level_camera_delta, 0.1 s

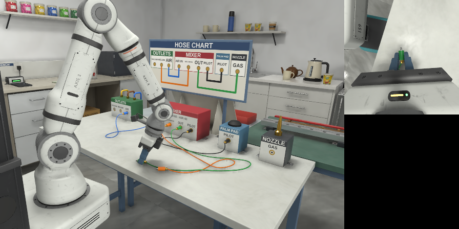R -106 435 900, -34 94 8, 23 0 97, 14. Base. Camera 450, 1 27 96, 100 -2 0

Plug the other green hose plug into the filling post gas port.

R500500500500500500486 B500500500
